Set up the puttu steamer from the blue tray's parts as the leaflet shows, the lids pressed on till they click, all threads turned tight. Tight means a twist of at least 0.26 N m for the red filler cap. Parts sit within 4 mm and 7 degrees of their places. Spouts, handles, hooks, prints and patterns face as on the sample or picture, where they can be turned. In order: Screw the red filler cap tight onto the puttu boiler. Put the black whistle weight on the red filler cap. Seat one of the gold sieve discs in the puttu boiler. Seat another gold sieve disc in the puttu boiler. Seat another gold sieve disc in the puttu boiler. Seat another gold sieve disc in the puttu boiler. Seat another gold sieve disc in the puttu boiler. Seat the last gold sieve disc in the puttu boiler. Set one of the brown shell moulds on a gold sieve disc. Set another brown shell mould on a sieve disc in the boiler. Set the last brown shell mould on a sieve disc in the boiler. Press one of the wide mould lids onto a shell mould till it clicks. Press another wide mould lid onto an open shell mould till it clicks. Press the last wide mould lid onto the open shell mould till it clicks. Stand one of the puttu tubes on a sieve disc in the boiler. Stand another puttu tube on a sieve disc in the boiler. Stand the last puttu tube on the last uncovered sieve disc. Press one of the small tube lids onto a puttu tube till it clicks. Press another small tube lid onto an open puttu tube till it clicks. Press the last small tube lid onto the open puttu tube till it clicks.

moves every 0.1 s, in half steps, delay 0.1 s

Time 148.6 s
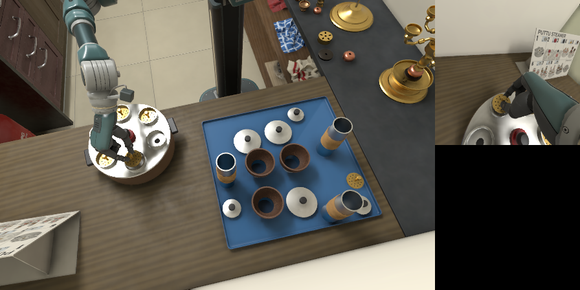C565 R426663324530594484451501413000t516535624i517556626m506545563r490543556l478542551e391618431

R502498502
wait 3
R502504502500500502500
R502510500500500504500
R502514500
R502514502
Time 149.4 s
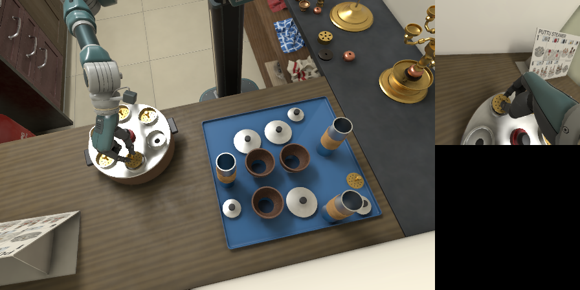C565 R426665324529595484451500413000t516535624i517556626m506545563r490543556l478542551e391618431

R502518502
R502524502
R502524502
R502520504
R502510504
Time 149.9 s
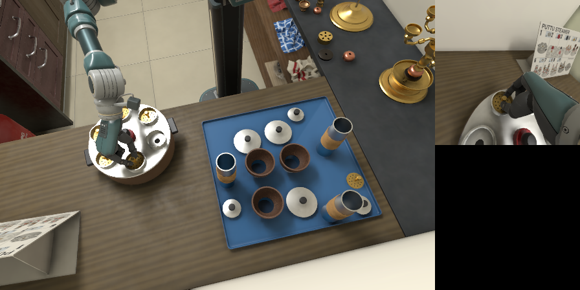C565 R426671324529595484451500413001t516535624i517556626m506545563r490543556l478542551e391617430

hold
hold
R502500502t503512497i501487495
R502498502t501504499i500496499
Rt500499500i500501500
R502496502i501502500
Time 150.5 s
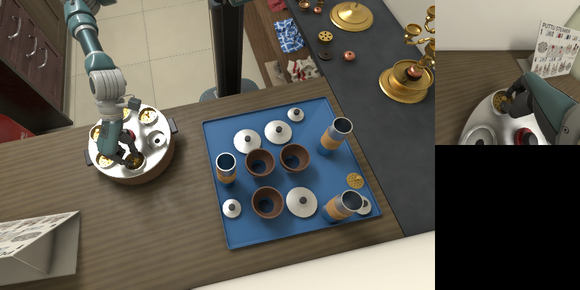C565 R426671324529595484451500413002t515533624i516557626m506545563r490543556l478542551e391617430

R502494502t500499500i500502500
R502490502t500498500i500502500
R502478502t500494500i499507500m500500502r500499501l500499501e502508498
R504462502500498502500t500494500i499507500m500499505r500500503l500498504
R516436501502492502500t500496500m500499504r500499504l500499503
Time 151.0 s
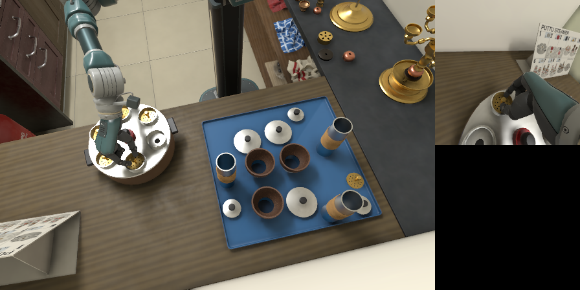C565 R426668324528595484451500413009t515529624i516563626m506545564r490542557l478541552e391618430

R532414500502486502500t500499500m500498505l501499505
R564412497502482504500i499501499m500498504r500497504
R595424495502480506500m500499504r500498504l501499504
R617446493504478506500i499500500l500500502
R625468493504478506500m500501502r500500502l500500502
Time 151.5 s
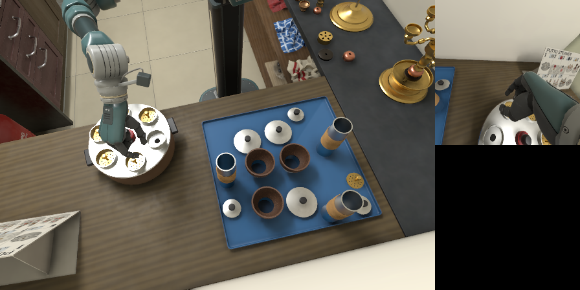C565 R441649323527596490464500407012t515527624i515566625m506542572r490540563l479539558e393615424

R629486493502476506500r500500502
R629498493502476506500
R631506494502476504500m500501502
R631510496500474504500e554470426
R629512495500474506500e560470426
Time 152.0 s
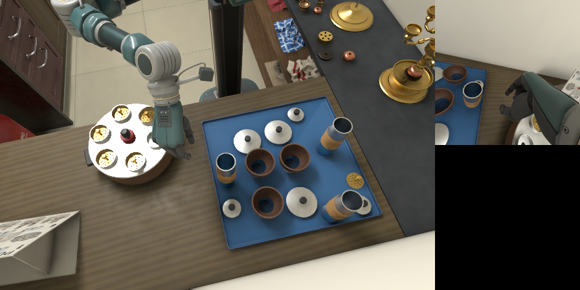C565 R479648321522597498488501401013t515527624i515567626m506543574r490540566l478539560e406607399

R627510493500474506500
R629516493500472506500
R629514495500472506500
R629514495499472508500
R631512496498472506500
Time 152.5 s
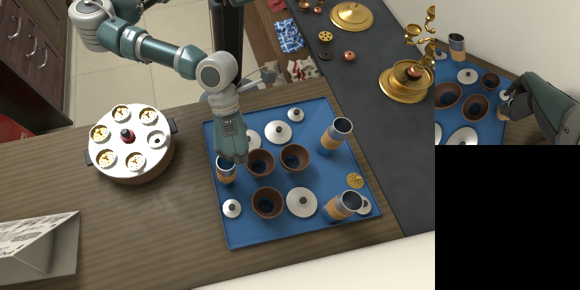C565 R512652318515599503513501401013t515527624i515567626m506543574r490540566l478539560e427602379

R631514496498474506500e598490447
R629514495498474506500e604490454
R629514495498474506500
R629514495498474506500
R627514495496474506500
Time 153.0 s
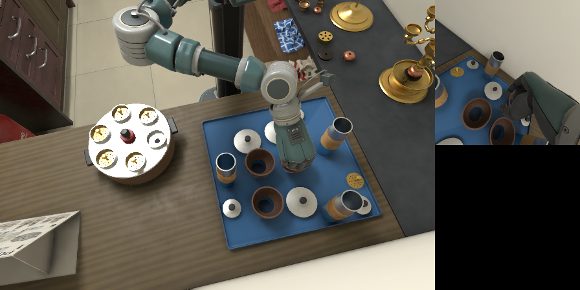C565 R543656317509599505534502406013t515527624i515567626m506543574r490540566l478539560e449600369

R627518495496474506500
R627524495496476504500
R625532497496478504500
R617546497496478504500
R609560496496478504500
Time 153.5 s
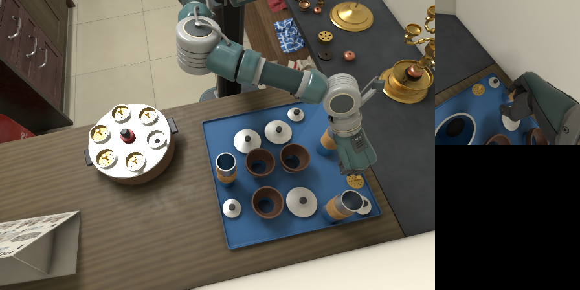C565 R580664314503600504556502417013t515527624i515567626m506543574r490540566l478539560e488607365

R585576496496482504500
R558582498496486502500
R530570500496490502500
R512552501498492502500
R502528502498496500500
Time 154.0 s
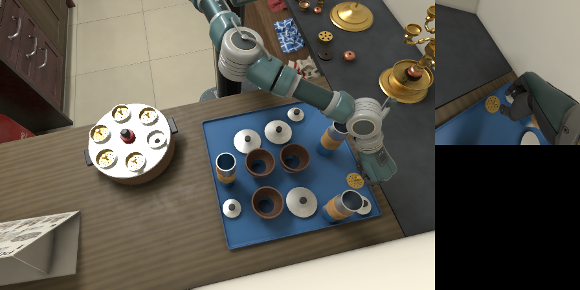C565 R594681313499600502566502425013t515527624i515567626m506543574r490540566l478539560e504618370

R500514502
hold
hold
hold
R500512502
R500524502498498502500
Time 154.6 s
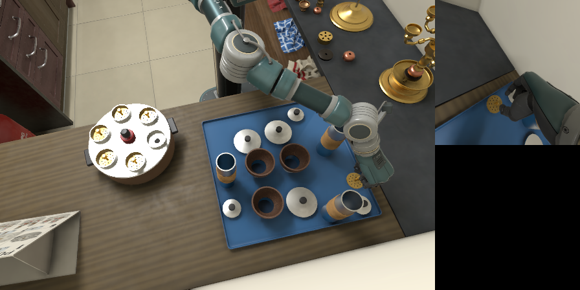C565 R594684313500600501567501426013t515527624i515567626m506543574r490540566l478539560e505620370

R500530504
R500526504498500500500
R500520504
R500516504
hold
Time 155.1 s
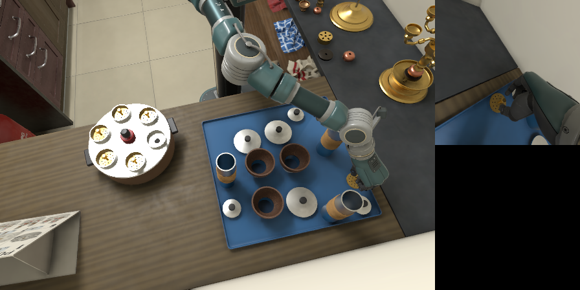C565 R594691313499600500567500426013t515527624i515567626m506543574r490540566l478539560e507624371

hold
R500498502
hold
Rt500502501i500496500
R500500504t500504501i501494500
R500502504t500505500i501493500
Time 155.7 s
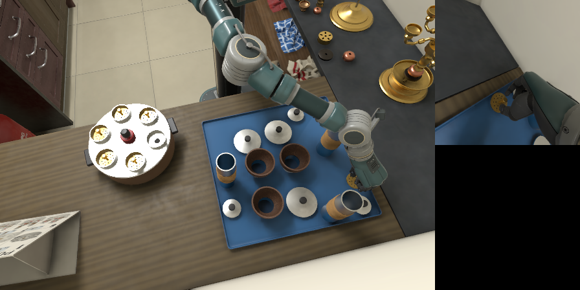C565 R594692313499600500567500426011t515528625i515565626m506543574r490540566l478539560e507625371

Rt500506500i501493500
R500502502t500506500i501494500
R500500502t500505500i501493500
R500498504t500504498i500495498
R500494504t501511496i502489495m500500497r500501498l501500498
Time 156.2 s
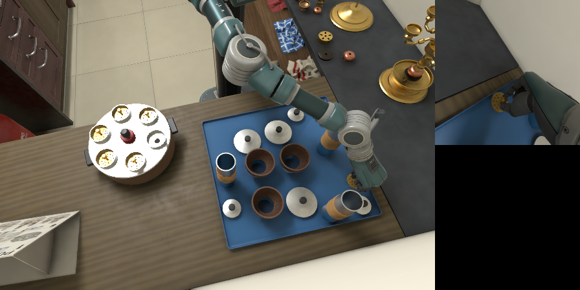C565 R594692313499600500567500426002t515533625i516557627m506544574r490540566l478539560e507625372

R500490504t502517494i503484493r500500497
R500474504t502518494i503483493m500500497r500500497l501500497
R496456504500502500500m500500497r500500497
R479430507500508500500m500500497r500500497l501500497
R459410511500512500500m500500497r500500497
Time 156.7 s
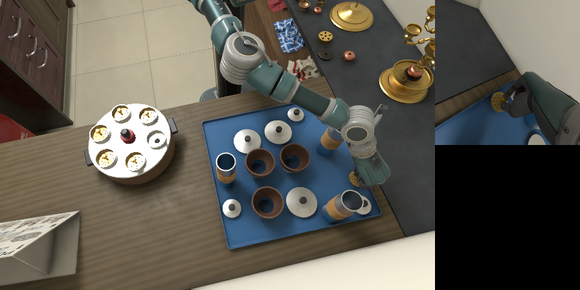C565 R593686313499600500566501425001t516534624i516556625m506544570r490540562l479539556e505622371

R429408515500514500500m500500497r500500497l500500498
R404418521500516500500m500500497r500501497l500500498
R386434524500518502500
R380448525502520502500m500500497l500501498
R376458525502520500500
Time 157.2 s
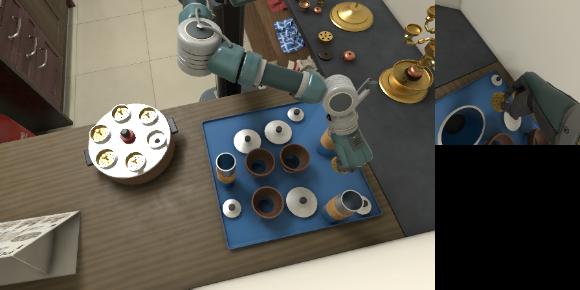C565 R567664318500600500553500415001t516534624i516556625m506544566r490541558l479540553e475604365

R374464525502520500500m500501497r499501499
R374466525502520502500e390474520
R374468527502522502500r500501499l500501499e392478528
R374466527500522502500e391484536
R374466527502522502500e395492542
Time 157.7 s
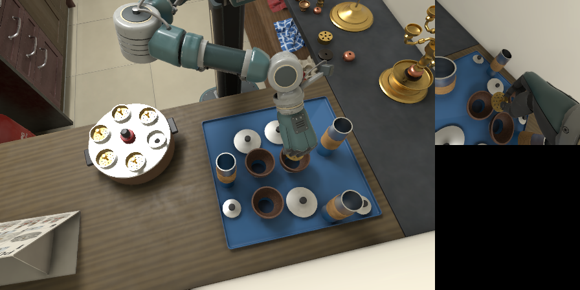C565 R537656324500600500538500407001t516534624i516556625m507545563r490542556l478541551e450598369

R374466525502522500500r500502499e396498550
R374468525502522500500e400504557
R372468525502522502500e403508563
R374466525502522502500
R374466527502522502500
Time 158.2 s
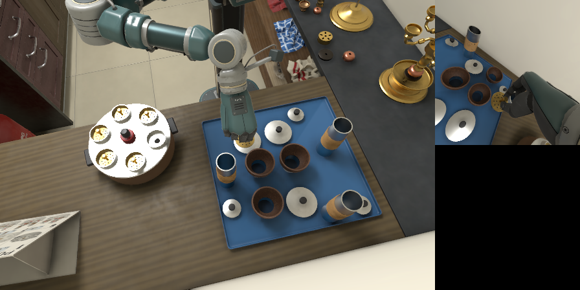C565 R503647330500600501518500402001t516534624i516556625m507545563r490543556l478541551e423598383

R374468527500522502500
R372470525500522502500
R370476524502520500500
R370486524502520500500
R372500527502520502500
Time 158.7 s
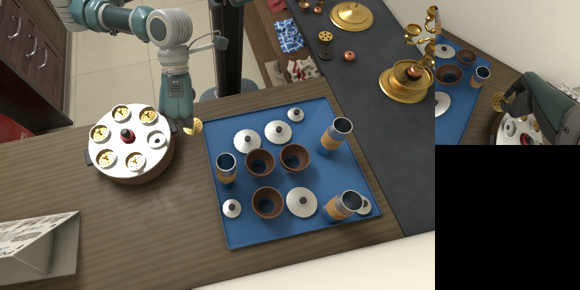C565 R469639337501600501499501400001t516534624i516556625m507545563r490543556l478541551e403606404

R380524525500518502500
R392550522500516502500e470554586
R421576516500514500500
R455590511500512500500
R481580507500508502500
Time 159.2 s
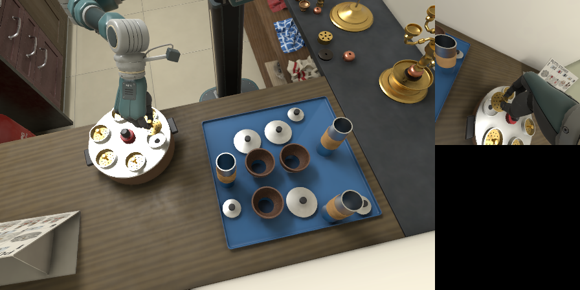C565 R442652342501600501484501401001t516534624i516556625m507545563r490543556l478541551e393619426

R496558502500504502500
R502532500
R502512502
R502502502
hold
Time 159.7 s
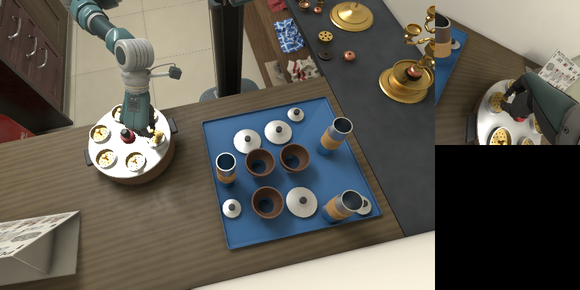C565 R441663342500600501481501402001t516534624i516556625m507545563r490543556l478541551e392620430

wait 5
R504496502
hold
R502498502
hold
hold
R500504502502500498500
R500510502504500496500
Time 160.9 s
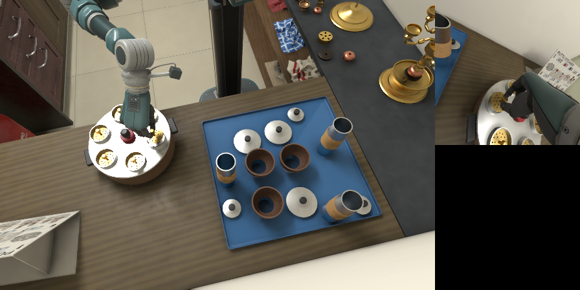C565 R441663342500600501481501402001t516534624i516556625m507545563r490543556l478541551e392620430

R500514502504500496500
R502516502
R502522502
R502526502
R502524502
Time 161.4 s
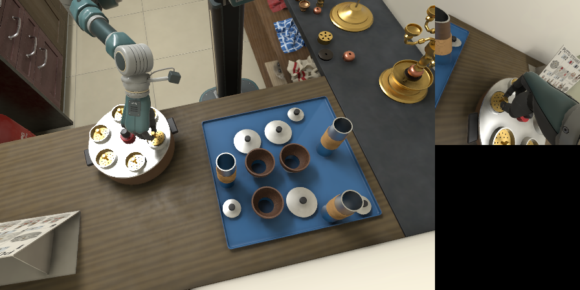C565 R441668342502600504481504402001t515534624i516556625m507545563r490543556l478541551e392619430

R502518502
R502510502
hold
hold
Rt501513496i502487496
